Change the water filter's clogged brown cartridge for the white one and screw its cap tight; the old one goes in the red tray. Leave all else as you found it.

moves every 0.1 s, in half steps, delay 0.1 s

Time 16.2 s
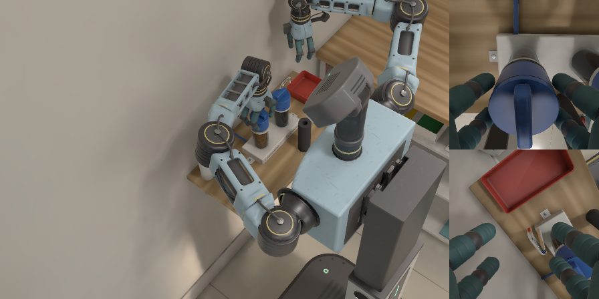C555 R527837575500600500528500404049t519467631i519532631m481533631r481467631e599787551 L492858525500600500564500577049t519532631i519467631m481467631r481533631e467792453

L500502496500492500500t500500499i500501500m500505500r500495500
L500500496500474500500t500496499i500505499m500505499r500495499
L500500496500450500500t500490498i500514497m500514497r500486497
L499500497500418500500t500484496i500523494m500522494r500478494
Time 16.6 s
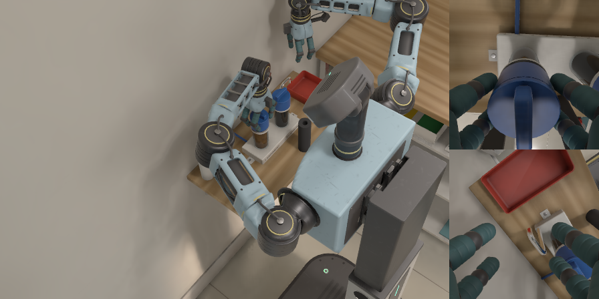C555 R527837575500600500528500404049t519467631i519532631m481533631r481467631e599787551 L492859525500600500560500580046t519531631i519469631m481469632r481530632e467792453

L499498497500394500500t500483496i500524493m500524493r500476493
L500498496500378500500
L500498496500370500500
L500496496500368500500
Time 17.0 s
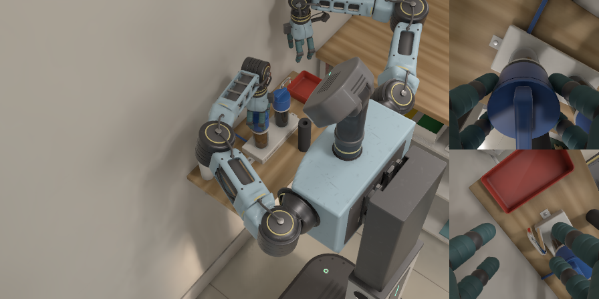C555 R527837575500600500528500404049t519467631i519532631m481533631r481467631e599787551 L492859525500600500513500599042t519529631i519470631m481471631r481529631e467791453

L500496496500366500500
L500496496500366500500e510484506
L500494496500368500500
L500494496500374500500
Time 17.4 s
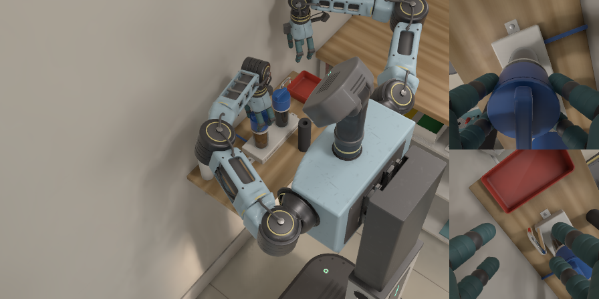C555 R526837575500600500528500404049t519467631i519532631m481533631r481467631e599787551 L492859525500600500444500583042t519529631i519470631m481471631r481529631e468790453

L500494496500386500500
L500494496500420500500
hold
L499498497500482500500
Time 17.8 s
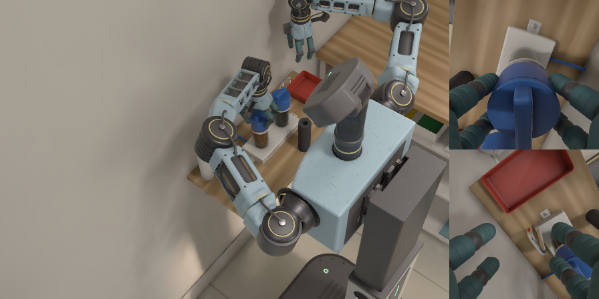C555 R527837575500600500528500404049t519467631i519532631m481533631r481467631e599787551 L492858525500600500408500539042t519529631i519470631m481471631r481529631e468787453

hold
hold
hold
R490502481 L502478497
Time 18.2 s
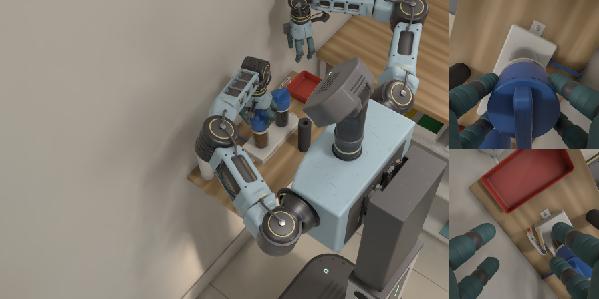C555 R526837575500600500528500404049t519467631i519532631m481533631r481467631e599787551 L492858525500600500404500526042t519529631i519470631m481471631r481529631e469787453

R478506462 L500454496
R458512435e472484505 L496422491
R445516414 L487402479500498500500
R436518398 L467406452500496500500
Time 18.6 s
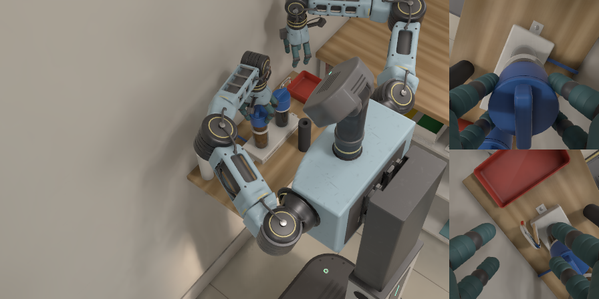C555 R522839569500600500528500404049t519467631i519532631m481533631r481467631e598786551 L492850524500600500404500526041t519528631i519470631m481471631r481529631e468784452

R429522389 L446428424498492499500
R426522386 L427456402498490499500
R425524385 L417478390498488499500
R426524383e409478499 L414492383498488499500
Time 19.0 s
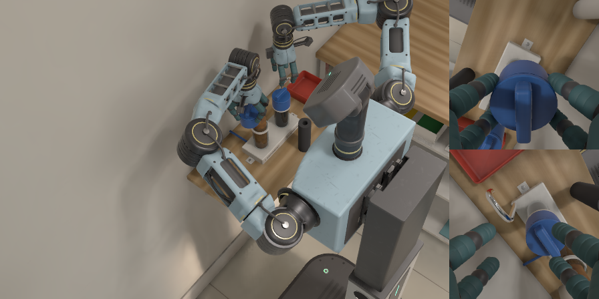C555 R513842555500600500528500404049t519467631i519533631m481533631r481467631e589783553 L485840516500600500403500523041t519528631i519470631m481471631r481529631e460776443

R426524383 L414496383498488499500
R430524388 L415498381498488499500
R435522395 L415500381497488501500
R446518412 L415500381497488501500
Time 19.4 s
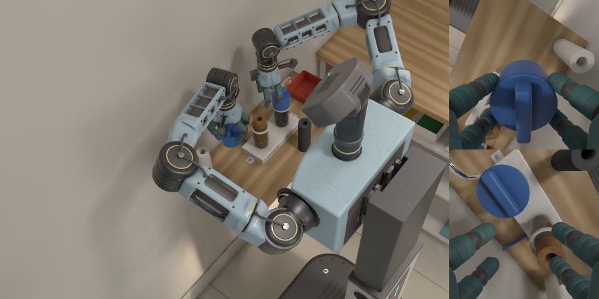C555 R499846535500600500528500404049t519467631i519533631m481533631r481467631e575779552 L470839496500600501401500516041t519528631i519470631m481471631r481529631e448773425

R457512433 L415500381497488501500
R475506459 L414500383498488499500
L414500383498488499500e481512375
R498500492500500500500 L414500383497488501500
